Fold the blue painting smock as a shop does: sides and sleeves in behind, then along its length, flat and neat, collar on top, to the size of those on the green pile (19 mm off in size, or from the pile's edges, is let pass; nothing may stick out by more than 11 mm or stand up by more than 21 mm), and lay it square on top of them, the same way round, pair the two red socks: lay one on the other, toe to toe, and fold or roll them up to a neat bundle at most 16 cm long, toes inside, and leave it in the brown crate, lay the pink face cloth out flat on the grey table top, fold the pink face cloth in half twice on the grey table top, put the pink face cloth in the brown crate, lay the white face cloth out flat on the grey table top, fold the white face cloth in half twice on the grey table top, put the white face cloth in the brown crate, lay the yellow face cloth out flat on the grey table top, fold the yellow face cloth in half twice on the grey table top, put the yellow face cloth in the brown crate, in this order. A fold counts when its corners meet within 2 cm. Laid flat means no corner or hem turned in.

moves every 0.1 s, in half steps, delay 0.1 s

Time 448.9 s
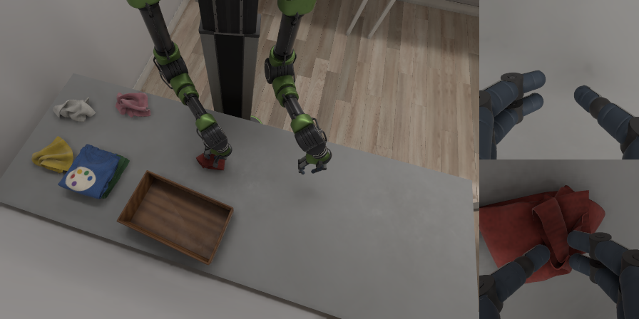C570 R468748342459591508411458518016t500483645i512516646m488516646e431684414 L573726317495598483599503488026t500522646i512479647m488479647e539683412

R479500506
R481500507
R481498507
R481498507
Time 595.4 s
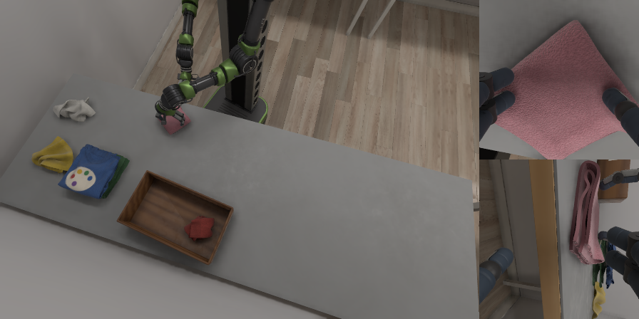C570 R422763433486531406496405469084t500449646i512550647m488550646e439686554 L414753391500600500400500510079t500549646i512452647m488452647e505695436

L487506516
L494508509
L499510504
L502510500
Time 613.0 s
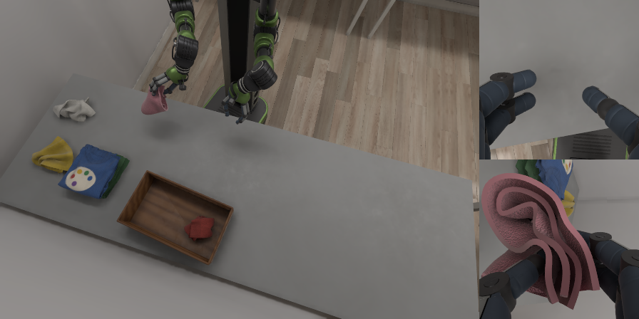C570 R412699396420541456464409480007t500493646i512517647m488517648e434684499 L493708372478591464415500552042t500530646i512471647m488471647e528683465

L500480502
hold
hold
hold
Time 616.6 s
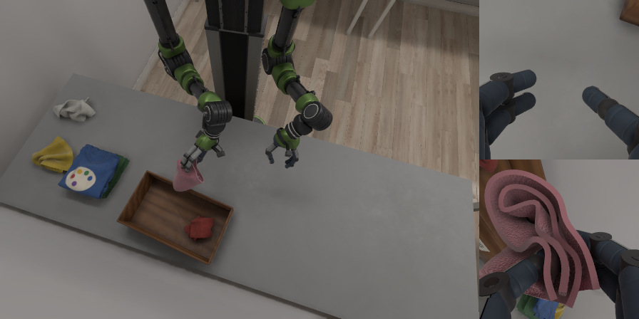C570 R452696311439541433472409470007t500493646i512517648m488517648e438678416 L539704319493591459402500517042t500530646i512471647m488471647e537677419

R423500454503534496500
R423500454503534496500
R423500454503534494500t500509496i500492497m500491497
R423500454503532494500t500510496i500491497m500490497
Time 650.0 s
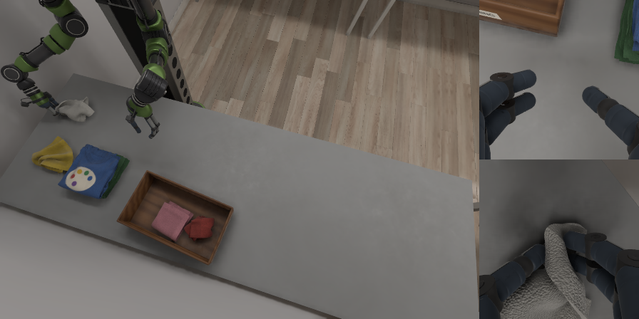C570 R259759410497600505448495585014t500481646i512512646m488513647e317678472 L404704351489591459404500527042t500530646i512471647m488471647e412677451

Rt500503499i500496500m500494499
Rt500503499i500495500m500499499
Rt500503499i500495500
Ri500495500
Ri500494500
Rt500503499i500493499
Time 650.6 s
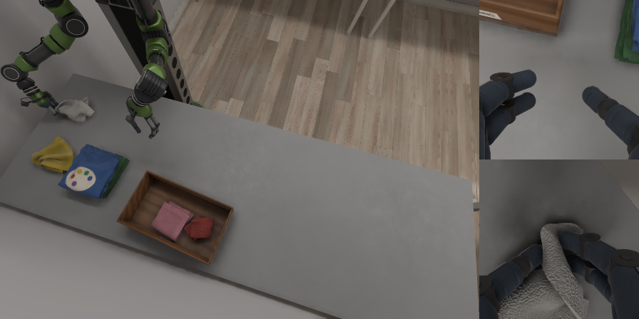C570 R259759410497600504448495585014t500479647i512508648m488511646e317678472 L404704351489591459404500527042t500530646i512471646m488471647e412677451

Rt500512496i500491496m500493498
Rt500523490i500484491m500486494
R502498502t500530485i500479488m500480491
R502490502
R504484503t500524488i500483491
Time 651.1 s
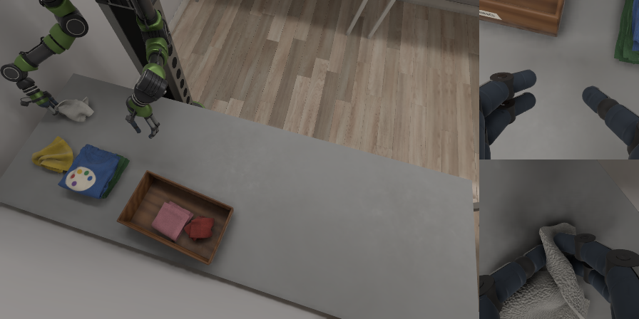C570 R258758411497600505448495585005t500484644i512503645m488509645e318678472 L404704351489591459404500527042t500530646i512471646m488471647e412677451

R504480503
R504478503
R502476502m500483492
R502478502
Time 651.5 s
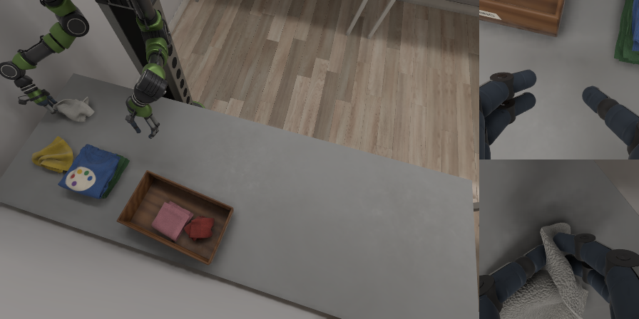C570 R259754411497600505448495585005t500484644i512503645m488509645e319678473 L404704351489591459404500527042t500530646i512471647m488471647e412677451

R502476502
R508470503504496503500
R514460502509490506500
R518452501511488508500
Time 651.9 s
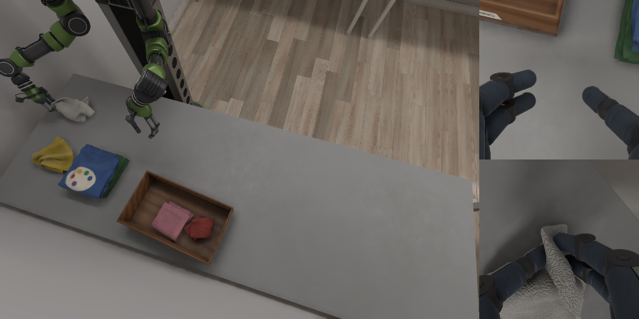C570 R260750411496600506447493584005t500484644i512503645m488509645e320678474 L404704351489591459404500527042t500530646i512471647m488471647e412677451

R520450501513486508500
R522450502513486508500
R520452501513486508500
R520452501513486508500
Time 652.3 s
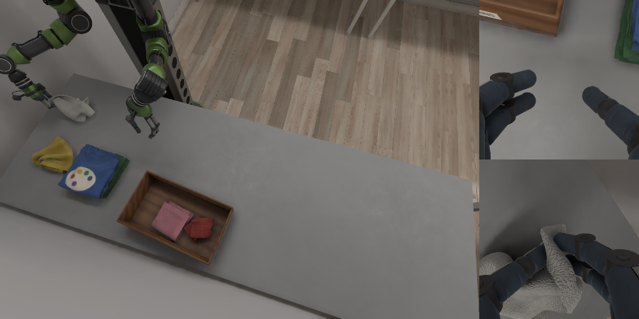C570 R263741411490599513440483579004t500485644i512503645m488509645e321677477 L404704351489591459404500527042t500530646i512471647m488471647e412677451

R520452501513486508500
R524454502510482510500
R526456500508480510500
R530458501507476507500
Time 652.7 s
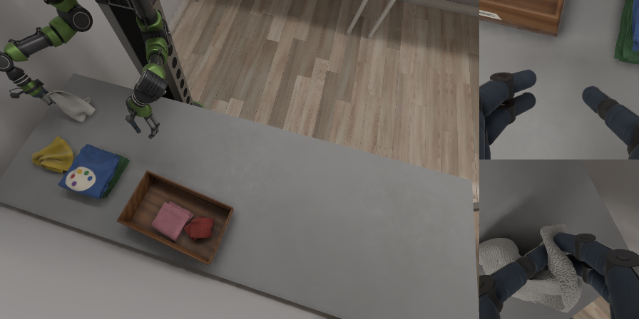C570 R267733411482597519434474571004t500485644i512504645m488509646e321677479 L404704351489591459404500527042t500530646i512471646m488471647e412677451

R530458501507476507500
R531458499507476507500
R531458499507476507500
R531458499509476508500
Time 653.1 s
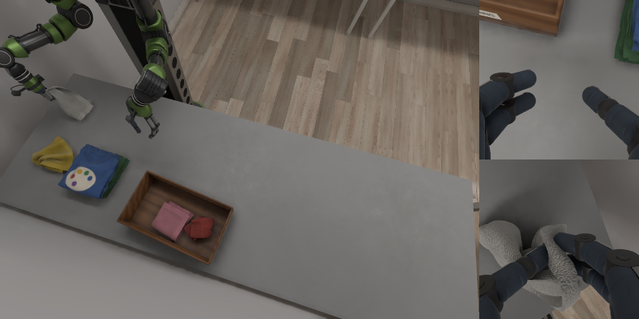C570 R272725411474595519426468559003t500486643i512504645m488509646e320677482 L404704351489591459404500527042t500530646i512471647m488471647e412677451

R528460501509478508500
R520472501505484505500
R512486502
hold
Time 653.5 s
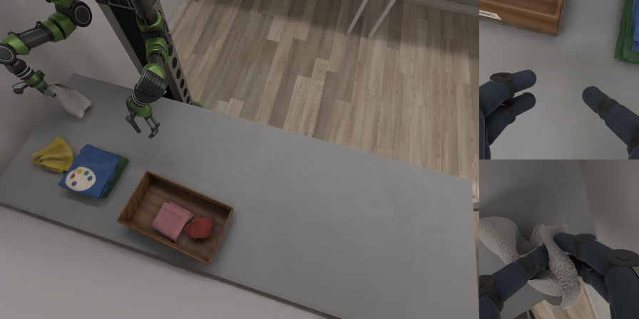C570 R276719411468593520421462549003t500486643i512504645m488509646e319676484 L404704351489591459404500527042t500530646i512471646m488471647e412677451

hold
hold
hold
hold
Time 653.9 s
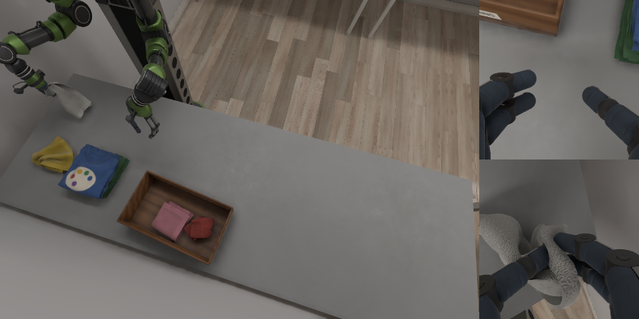C570 R276719411468593520421463548003t500486643i512504645m488509646e319676484 L404704351489591459404500527042t500530646i512471647m488471647e412677451

R498498502
hold
hold
hold
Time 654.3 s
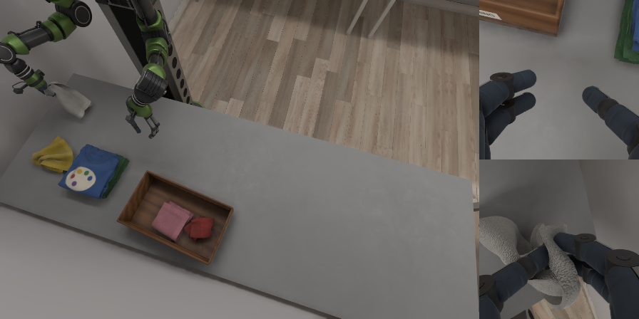C570 R276719411468593520421463548003t500486643i512504645m488509646e319676484 L404704351489591459404500527042t500530646i512471646m488471647e412677451

hold
R502494500 L500492502
R502480500e498482500 L500480502e500482500
R500462502e498464500 L502462502e500464500
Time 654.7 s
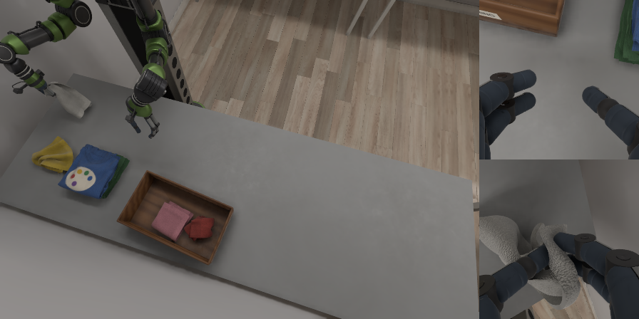C570 R276718411468593520421463548003t500486643i512504645m488509646e319676484 L404704351489591459404500527042t500530646i512471647m488471647e412677451

R500446502e498450500 L502446502e500450498
R500440502e498448498 L502438502e500448498
R502442502e498448500 L500440502e500448498
R502446502e500448500 L500446502e500448500
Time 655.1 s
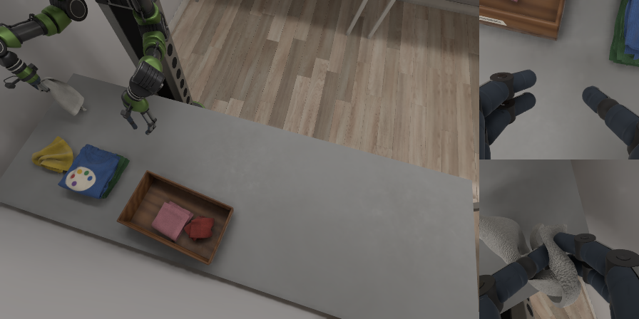C570 R276708411468593519421463548003t500486643i512504645m488509646e318667484 L404693351489591459404500527042t500530646i512471646m488471647e412668450

R502448502e500450500 L500448502e500448500
R500452502e500450500 L502454502e500450502
R500466502e500454502 L502468502e499454504
hold
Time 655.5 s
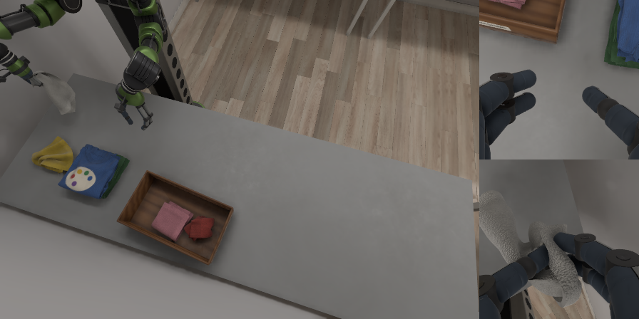C570 R276700411468593520421463548003t500486643i512504645m488509646e318660484 L404685351489591459404500527042t500530646i512471646m488471647e412661450

hold
L500498502
hold
hold
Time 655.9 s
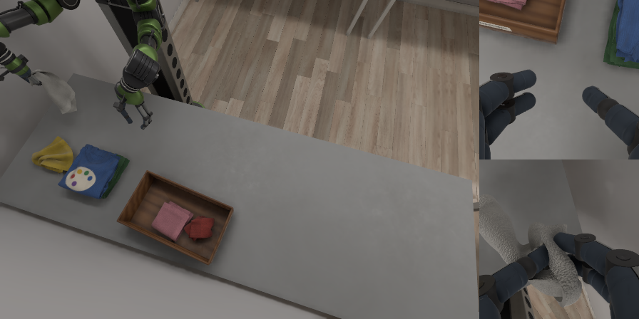C570 R276699411468593520421463548003t500486643i512504645m488509646e319656484 L404685351489591459404500527042t500530646i512471646m488471647e412657451

hold
hold
hold
hold
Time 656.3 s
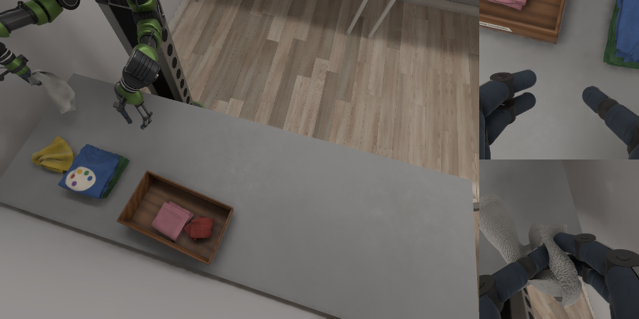C570 R276699411468593520421463548003t500486643i512504645m488509646e319656484 L404684351489591459404500527042t500530646i512471647m488471647e412657451

hold
hold
hold
hold
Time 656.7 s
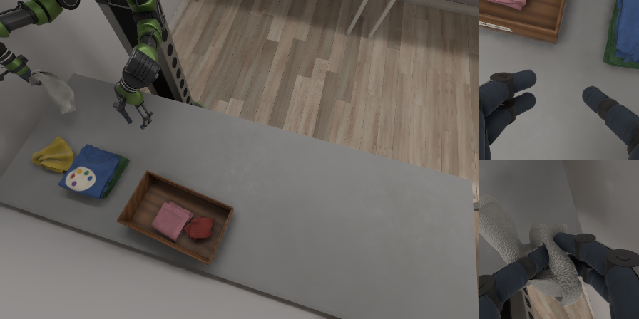C570 R276699411468593520421463548003t500486643i512504645m488509646e319656484 L404684351489591459404500527042t500530646i512471647m488471647e412657451

hold
hold
hold
hold
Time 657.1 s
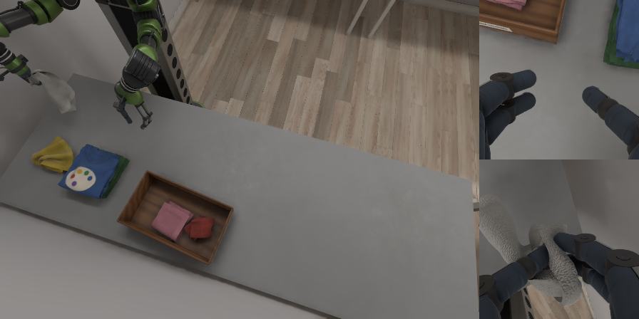C570 R276699411468593520421463548003t500486643i512504645m488509646e319656484 L404684351489591459404500527042t500530646i512471647m488471647e412657451

hold
hold
hold
hold
hold
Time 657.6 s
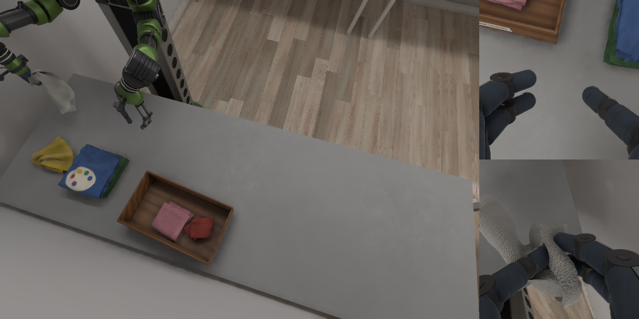C570 R276699411468593520421463548003t500486643i512504645m488509646e319656484 L404684351489591459404500527042t500530646i512471647m488471647e412657451

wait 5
R511500498501486504500
R517502493502472511500
R524502490504462513500
R526502490504460513500
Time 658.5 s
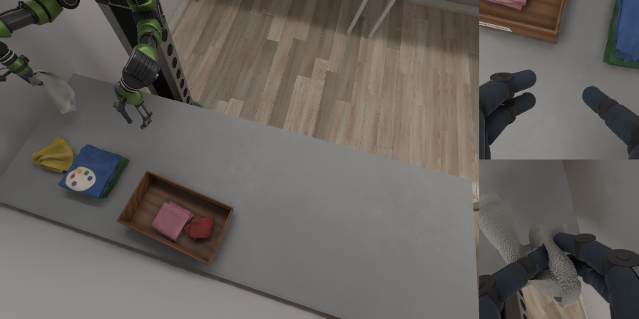C570 R277699410464592518419460542003t500486643i512504645m488509646e318656485 L404684351489591459404500527042t500530646i512471647m488471647e412657451

R526502490504460513500
R526502490502462513500
R524502492502462513500
R524502492504462513500
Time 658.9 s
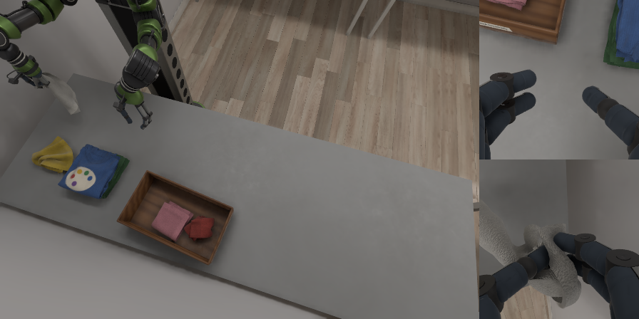C570 R282700408453588510415452521003t500487643i512504645m488509646e316656488 L404684351489591459404500527042t500530646i512471647m488471647e412657451

R524502492504460513500
R524504490504460513500
R524504490500462510500
R526506492498462510500
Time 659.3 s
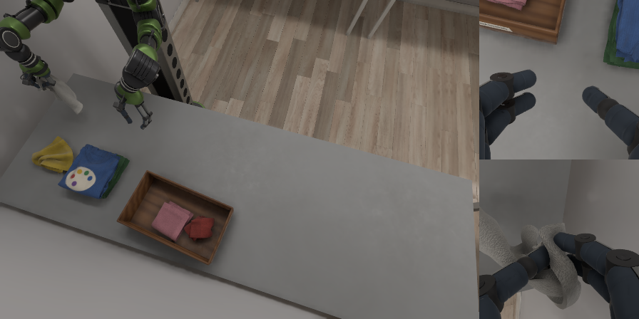C570 R286700405444583497417444496002t500487643i512504645m488509646e312655492 L404684351489591459404500527042t500530646i512471647m488471647e412657451

R525506494497462508500
R523506494497462508500
R524506492497462508500
R524508492496462510500
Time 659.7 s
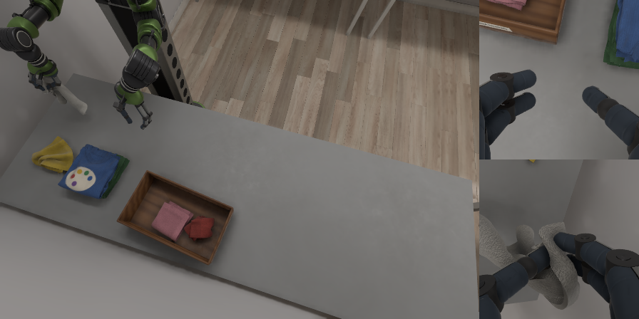C570 R290701404442580484422440481002t500487643i512504645m488509646e310654495 L404684351489591459404500527042t500530646i512471647m488471647e412657451

R524508492496464510500
R522506492497464508500
R521506494497462508500
R521506494497462508500
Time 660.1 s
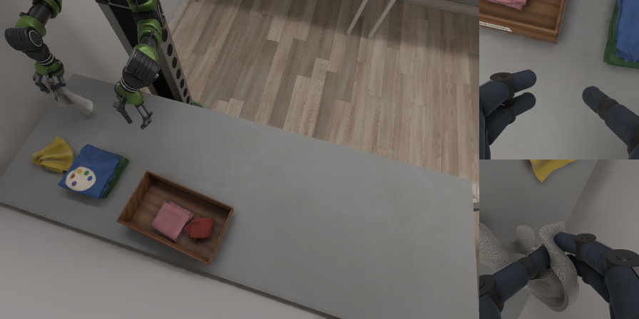C570 R294703401444576468433435464002t500487643i512504646m488509645e306652499 L404684351489591459404500527042t500530646i512471646m488471647e412657451

R523508494496462510500
R523508494496462510500
R523510494497462506500
R523510494497462504500
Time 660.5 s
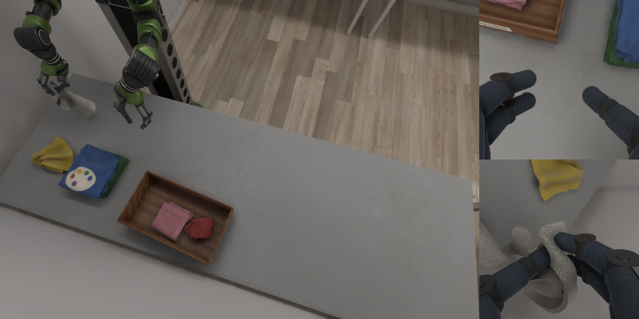C570 R298704400448573455445431452002t500487643i512504646m488508645e304651502 L404684351489591459404500527042t500530646i512471646m488471647e412657451

R525512496498462502500
R527512499498462502500
R527514499498464500500
R525514498498464500500
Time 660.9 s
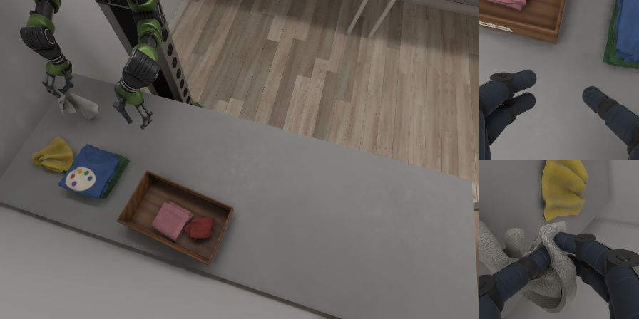C570 R303706399459571443459430442002t500487643i512504646m488508645e302650505 L404684351489591459404500527042t500530646i512471647m488471647e412657451

R525514498500462500500
R525512496498462502500
R525512496498462502500
R525514496498462502500
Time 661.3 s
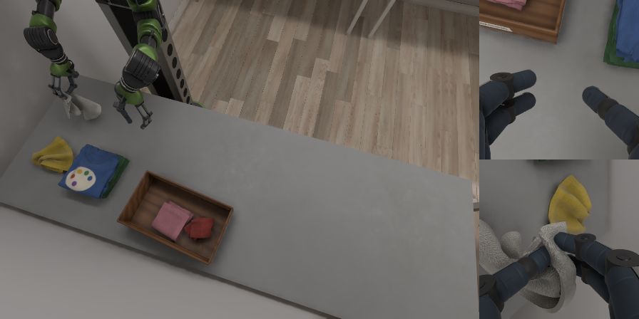C570 R308709398475570433475429434001t500487643i512504646m488508645e301649507 L404684351489591459404500527042t500530646i512471647m488471647e412657451

R525514498500462500500
R525514498500462500500
R525514498502464500500
R526516500504464501500
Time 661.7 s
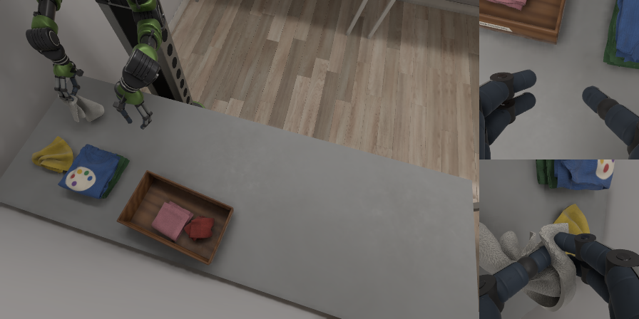C570 R312711397489570429489428431001t500487643i512504646m488508645e302648508 L404684351489591459404500527042t500530646i512471647m488471647e412657451

R526516500506464501500
R526516500508464503500
R526518500508464503500
R528518501508464501500
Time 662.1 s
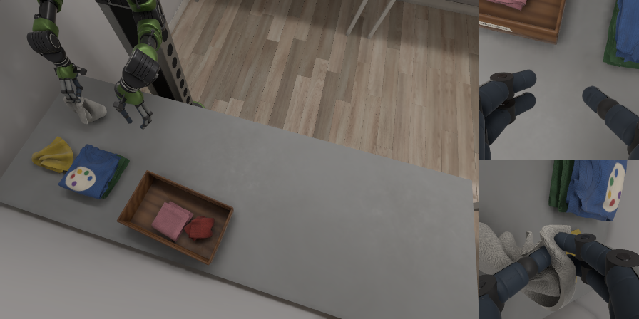C570 R317714397504572431505431428001t500488643i512504646m488508645e303649507 L404684351489591459404500527042t500530646i512471646m488471647e412657451

R528518501508466501500
R526516500508466501500
R526516500508464501500
R526516500508464501500
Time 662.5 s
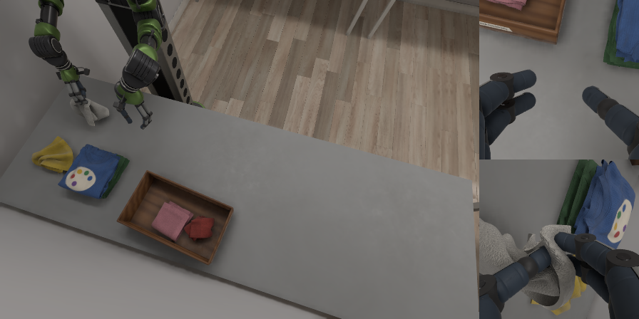C570 R323718397517575436522434428001t500488643i512504646m488508645e303650504 L404684351489591459404500527042t500530646i512471647m488471647e412657451

R528518501508464501500
R528518501508464503500
R530520501509466506500
R534522502509466508500
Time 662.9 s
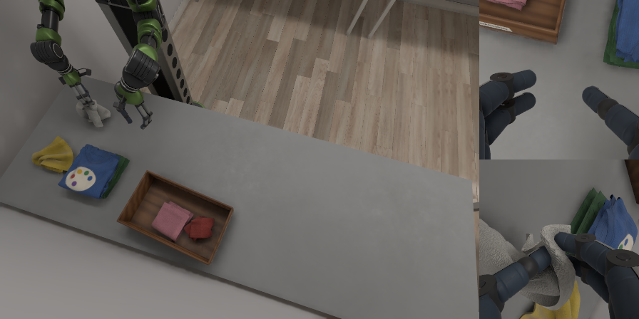C570 R328721397530578445538438432001t500488643i512504646m488508645e304652499 L404684351489591459404500527042t500530646i512471647m488471647e412657451

R538522501510466510500
R538522503510466510500
R538522501510466510500
R538524503510466510500
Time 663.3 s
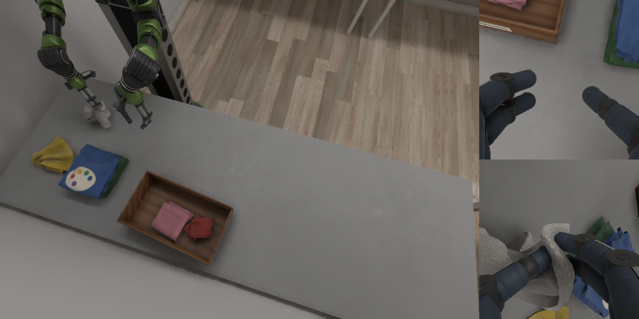C570 R334725397536583457555444438001t500488643i512504646m488507645e302655492 L404684351489591459404500527042t500530646i512471647m488471647e412657451

R538524503508466510500
R538524503508466510500
R538522503508466510500
R538522501510468510500
